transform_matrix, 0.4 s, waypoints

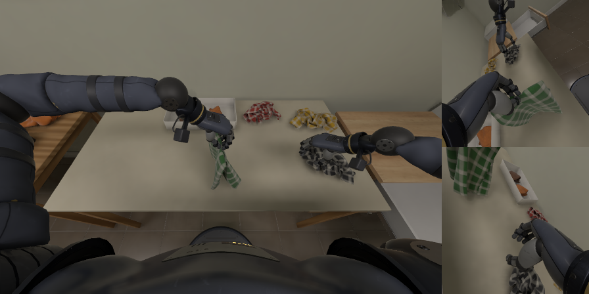R 411 -340 986, 0 -1 -100, 76 64 -1, 40, tips 14 19 124, 21 74 125, 4 75 125, -12 75 122, -28 77 109. L 405 5 1071, 0 0 -100, -13 99 0, 0, tips 16 -46 121, 22 -61 125, 4 -60 125, -13 -56 122, -28 -57 110. Base. Head 0 55. Camera 122 0 1469, 57 0 -82, 0 -100 0
right matrix: -0.645 0.764 -0.003 0.411 0.764 0.645 -0.006 -0.340 -0.003 -0.006 -1.000 0.986; gripper: 0.040; thumb: 0.014 0.019 0.124; index: 0.021 0.074 0.125; middle: 0.004 0.075 0.125; ring: -0.012 0.075 0.122; little: -0.028 0.077 0.109
left matrix: -0.992 -0.128 -0.003 0.405 -0.128 0.992 0.000 0.005 0.003 0.000 -1.000 1.071; gripper: 0.000; thumb: 0.016 -0.046 0.121; index: 0.022 -0.061 0.125; middle: 0.004 -0.060 0.125; ring: -0.013 -0.056 0.122; little: -0.028 -0.057 0.110
base: 0.000 0.000 0.000
head: 0.000 0.960

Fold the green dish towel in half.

right matrix: -0.634 0.774 -0.004 0.406 0.774 0.634 -0.006 -0.338 -0.003 -0.007 -1.000 0.994; thumb: 0.015 0.019 0.124; ring: -0.012 0.074 0.122
left matrix: -0.968 -0.252 -0.004 0.413 -0.252 0.968 -0.002 0.027 0.004 -0.001 -1.000 1.075; thumb: 0.020 -0.074 0.104; index: 0.020 -0.039 0.116; middle: 0.004 -0.050 0.121; little: -0.027 -0.057 0.110
head: -0.002 0.960
